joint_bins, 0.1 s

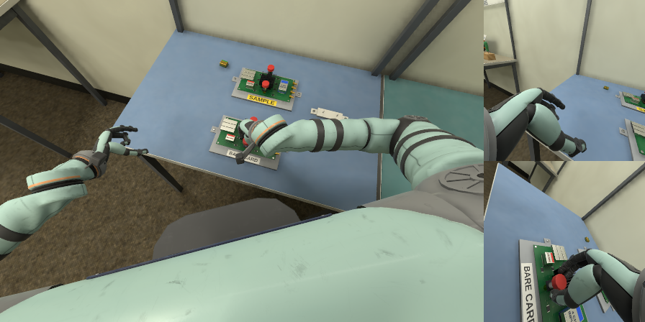R joints 36 44 -64 127 43 -99 102, 368 -109 63, 0 -1 -100, 99 16 0, 28, tips 12 19 104, 20 60 105, 5 60 105. L joints 7 63 -34 130 23 -42 119, 401 183 130, 23 -73 -65, -95 -31 0, 42, tips 13 -2 104, 13 -77 105, 5 -36 62. Torso joints 305. Base. Head -14 63. Camera 85 -14 609, 37 -11 -92, -24 -97 2

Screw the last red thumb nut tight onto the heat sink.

138 141 120 124 134 173 78 96 128 128 128 128 128 128 128 128 128 128 128 128 128 128 128 128 133 128 128 128 128 128 128 128 128 128 128 128 128 128 128 128
